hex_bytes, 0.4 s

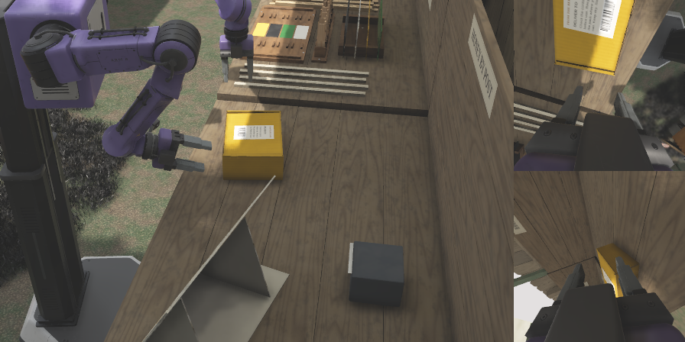R -135 883 1357, 94 31 15, -31 95 0, 60. L -53 824 1699, 3 100 0, -100 3 0, 60. Base. Camera 1011, 0 56 83, 100 0 0

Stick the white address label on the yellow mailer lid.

done
